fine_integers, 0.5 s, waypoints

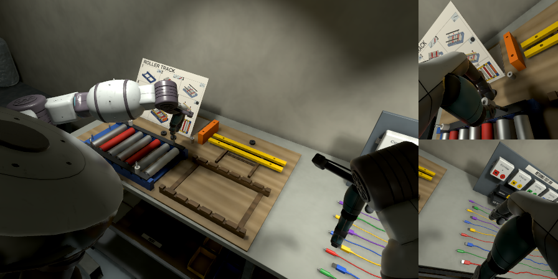R 635 -257 320, 0 0 -100, 100 0 0, 119, tips 21 -14 152, 30 130 154, 6 130 155. L 712 471 146, -9 18 -98, -87 -49 -1, 8, tips 21 -43 152, 30 -72 154, 6 -73 154. Base. Camera 128 -288 795, 59 55 -59, 72 -70 6
63544,-25681,31963,22217,22211,7,11900,2130,-1356,15192,2993,12957,15361,575,13025,15452,71162,47122,14610,-26019,15271,2529,846,2086,-4342,15241,2975,-7202,15430,576,-7254,15380,0,0,0

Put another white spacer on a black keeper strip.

63518,-25635,31980,22214,22208,2,11900,2125,-1353,15192,2996,12954,15362,572,13023,15453,71183,47111,13427,-26143,15357,1905,0,2334,-5899,14744,2920,-6182,15081,622,-6754,15178,-6,13,4
